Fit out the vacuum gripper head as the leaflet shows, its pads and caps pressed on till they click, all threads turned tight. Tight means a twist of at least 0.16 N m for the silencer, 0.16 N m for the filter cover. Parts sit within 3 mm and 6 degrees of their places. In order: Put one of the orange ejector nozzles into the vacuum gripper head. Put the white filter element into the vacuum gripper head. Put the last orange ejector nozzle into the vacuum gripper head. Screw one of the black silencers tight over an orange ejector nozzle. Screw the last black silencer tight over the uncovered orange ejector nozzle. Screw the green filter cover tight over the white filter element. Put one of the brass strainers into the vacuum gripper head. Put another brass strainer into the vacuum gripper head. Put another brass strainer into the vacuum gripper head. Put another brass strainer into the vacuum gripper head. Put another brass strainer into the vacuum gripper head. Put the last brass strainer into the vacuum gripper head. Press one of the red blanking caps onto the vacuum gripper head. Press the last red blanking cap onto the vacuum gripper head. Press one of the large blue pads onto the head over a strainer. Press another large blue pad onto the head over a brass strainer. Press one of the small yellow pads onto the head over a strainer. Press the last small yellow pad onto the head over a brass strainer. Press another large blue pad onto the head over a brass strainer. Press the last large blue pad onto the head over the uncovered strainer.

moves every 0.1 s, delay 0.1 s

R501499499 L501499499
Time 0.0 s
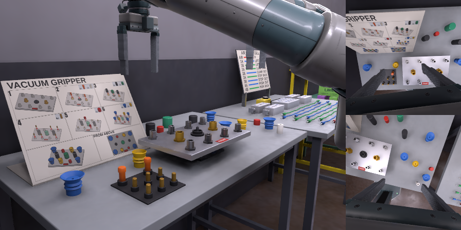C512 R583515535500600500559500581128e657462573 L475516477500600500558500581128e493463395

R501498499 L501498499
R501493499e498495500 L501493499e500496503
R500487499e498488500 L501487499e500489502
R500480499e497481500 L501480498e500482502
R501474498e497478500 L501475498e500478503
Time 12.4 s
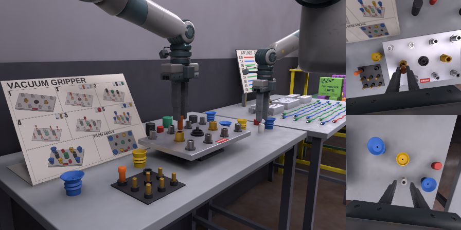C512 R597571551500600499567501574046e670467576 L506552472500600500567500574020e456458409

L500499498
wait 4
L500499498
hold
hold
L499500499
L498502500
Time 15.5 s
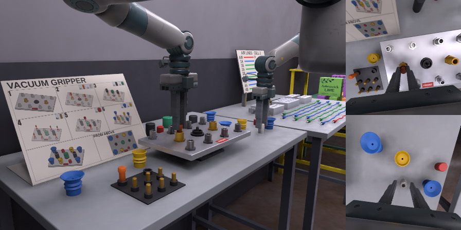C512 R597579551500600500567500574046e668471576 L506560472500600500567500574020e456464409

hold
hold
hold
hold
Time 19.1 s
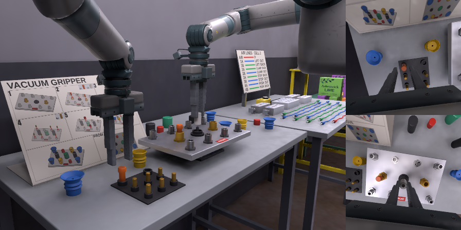C512 R522554489500600500567500574024e572466555 L467569422500600500567500574042e460464347

hold
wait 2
R503499501 L502499501
R503499502 L503498502
hold
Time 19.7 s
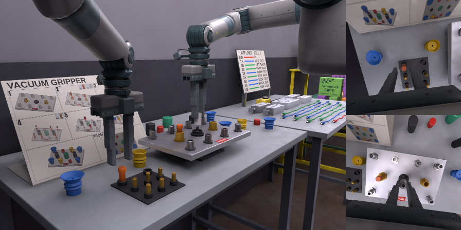C512 R522554489500600500567500575024e572466555 L467569423500600500567500574042e460464347

hold
L501499500
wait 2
R501501500
R501503500
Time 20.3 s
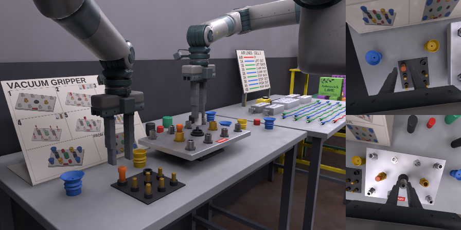C512 R522554489500600500567500574024e573466555 L467569423500600500567500574042e460464347

R501507500
R501510500
R501513500
R501515500
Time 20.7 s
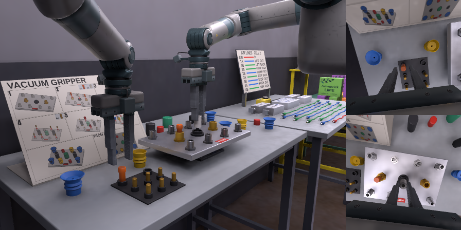C512 R522557489500600500567500575024e572468555 L467569423500600500567500574042e460464347

R502514500
R502512500
R501507500
R501504500
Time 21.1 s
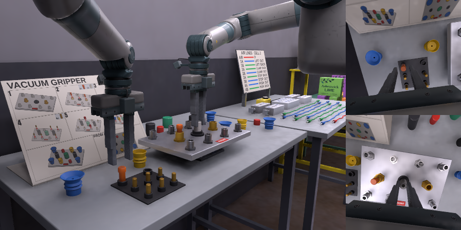C512 R522562489500600500567500575024e572472554 L467569423500600500567500574042e460464347

hold
hold
hold
L502504499
L502509498
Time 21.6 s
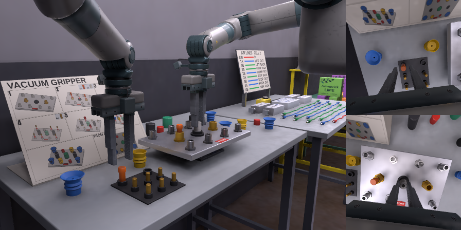C512 R522562489500600500567500575024e572472554 L467569423500600500567500574042e460464347

L502513498
L502515499
L502513499
L501510500
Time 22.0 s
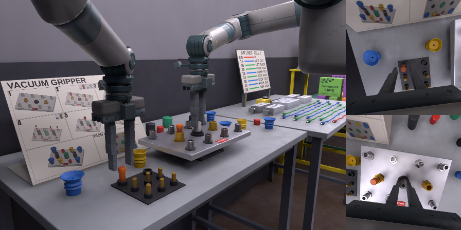C512 R522562489500600500567500575024e572472554 L468573422500600500567500574042e460466348

L501506500
hold
hold
hold
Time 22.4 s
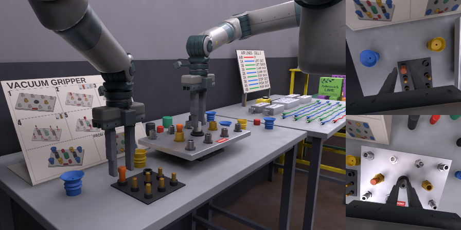C512 R522562489500600500567500575024e572472554 L468576422500600500567500574042e459467349

R501503500500501500515 L501499500500501500468
hold
L501499500500500500500
hold
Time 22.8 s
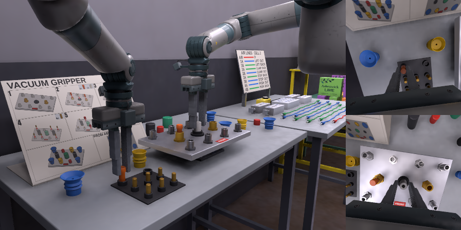C512 R522563489500600500567500574039e572472554 L468576422500600500568500574020e459467349

hold
hold
hold
R502494500 L501494500
R502490500 L501489501
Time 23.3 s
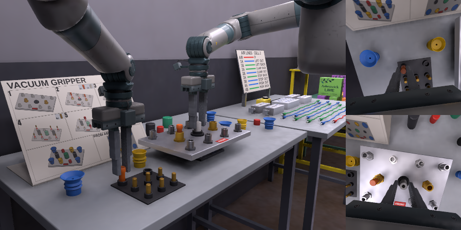C512 R522563489500600500567500574039e572473554 L468576422500600500567500574020e459467348

R502485500 L501484501
R501484501 L502481501
R500483508 L506478505e499491501
R500485517 L512476512e496488509
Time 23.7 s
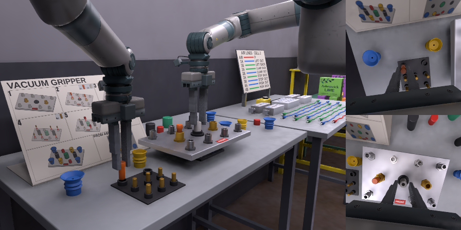C512 R522559489500600500567500574039e572470554 L468572422500600500567500574020e460465347

R501488529 L519474520
R502491539500500500523 L524473526
R503494548 L529472533
R504497554 L533472536
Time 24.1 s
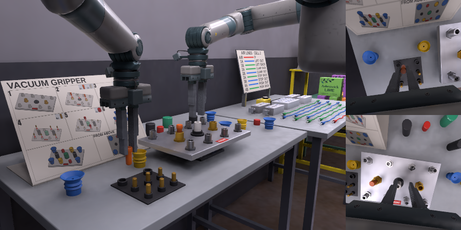C512 R522554498500600500567500574050e578466559 L473563428500600500567500574020e458462352

R504500558 L536472540e490488550
R504502562 L539473543e491487556
R504505564 L541475545e494486564
R505507565 L543477547
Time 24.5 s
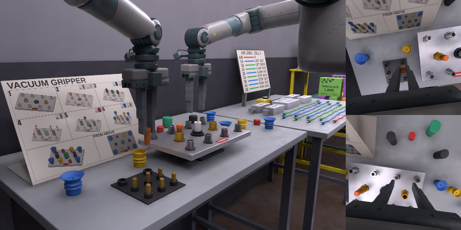C512 R522554518500600500567500574062e589465566 L484553442500600500567500574020e454458369

R505509565 L543479548
R505510565e521503509 L544482548
R504511562 L544485549
R504511558 L544488549e513494570
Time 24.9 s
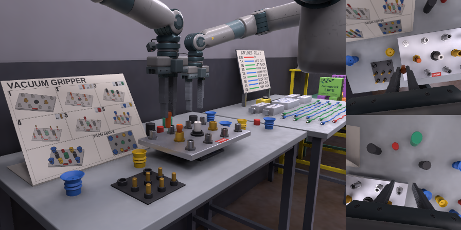C512 R523557541500600500567500574062e599466571 L499546460500600499567501574020e454454393

R504512551 L544492550e517497569
R503512545 L544495550e520499566
R502512535 L544498549e523503563
R501510525 L543501548e526505560
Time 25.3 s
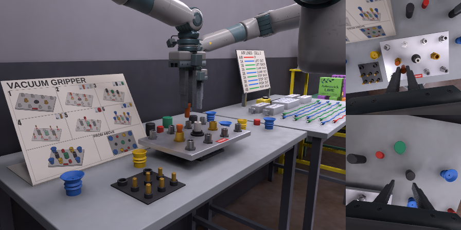C512 R524562561500600500567500574062e604468573 L514543478500600499567501574020e459452418

R501509513 L541504546e527508555
R501506505 L538506544e529508551
L534507539e526510543
L530508533e525511536
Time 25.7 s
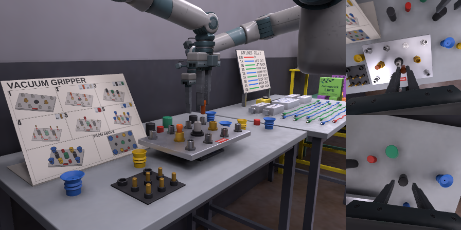C512 R524566568500600500567500574062e605471573 L529544495500600499567501574020e469454440

R500499499 L523510526
L517513518
L509511510
L504511503
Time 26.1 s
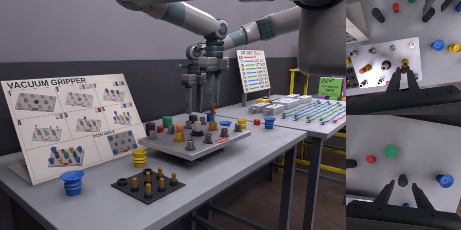C512 R524567568500600500567500574062e605471573 L537548505500600499567501574020e477458451

L501510499
L500507498
L500504498
L500501499
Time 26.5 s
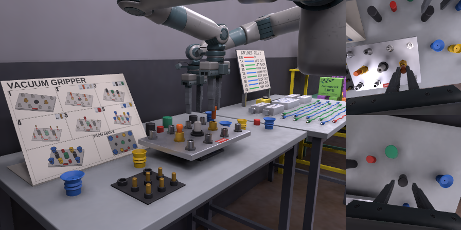C512 R524566568500600500567500574062e605471573 L538552507500600500567500574020e478460453

hold
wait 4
R499498497 L499499497
hold
R499498497 L499499497
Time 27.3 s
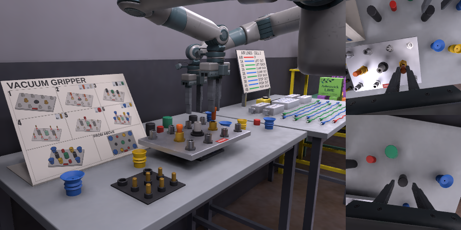C512 R524566568500600500567500574062e605471573 L538552507500600500567500574020e478461453

hold
hold
hold
L500501499
L499502499
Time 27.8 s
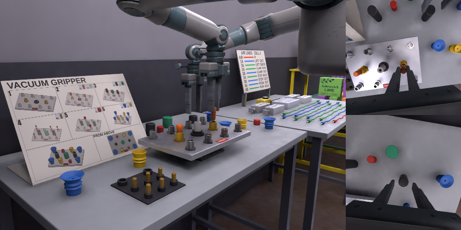C512 R524566568500600500567500574062e605471573 L538552507500600500567500574020e478461452

L499505499
L500507499
L500512498
L500514499
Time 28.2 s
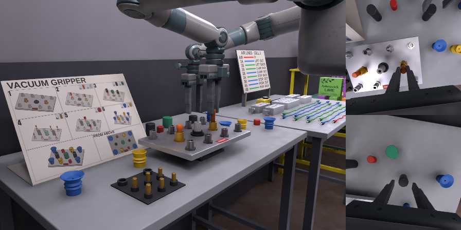C512 R524566568500600500567500574062e605471573 L538555507500600500567500574020e478462452

L500515498
L500512498
L500508499
hold
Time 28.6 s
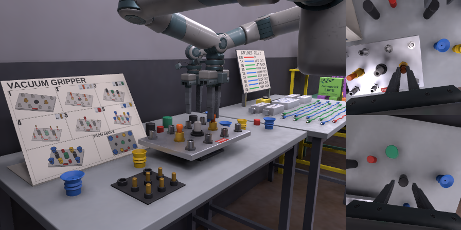C512 R524566568500600500567500574062e605471573 L538560507500600500567500574020e478466453

L500501498
L500500498
hold
hold
L500500498500500500515
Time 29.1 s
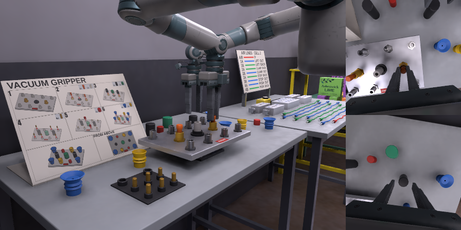C512 R524566568500600500567500574062e605471573 L538560507500600500567500574020e478466453

hold
hold
hold
L500497499
L500492499
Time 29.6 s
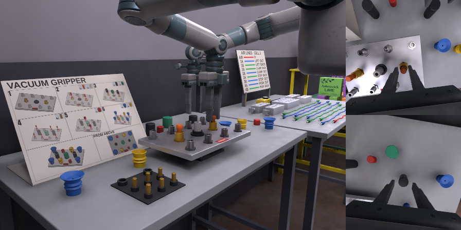C512 R524566568500600500567500574062e605471573 L538560507500600500567500574035e478467453

L500488499
L500485498
L496486500
L488488503
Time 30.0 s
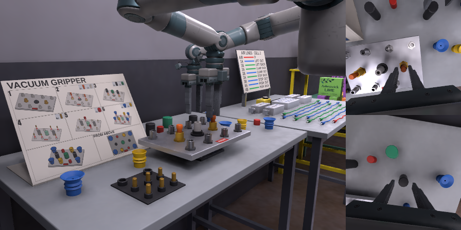C512 R524566568500600500567500574062e605471573 L538557507500600500567500574035e478465452

L478492507
L468495511e491496489
L460498514500500500527e491497489
L453501516
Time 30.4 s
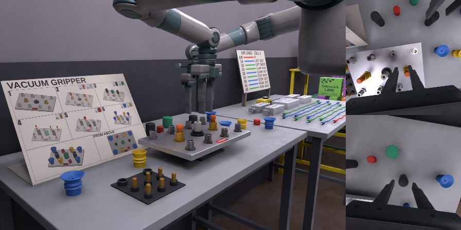C512 R524566568500600500567500574062e605471573 L529554510500600500567500574035e476462450

L449504518
L446505520
L444508521
L444510521e498510496
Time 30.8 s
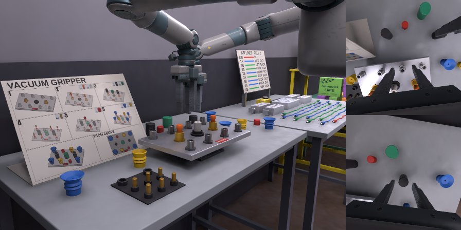C512 R524566568500600500567500574062e605471573 L511556517501600499567500574062e473463445

L444511521e501510500
L447511521
L452512519
L457512517
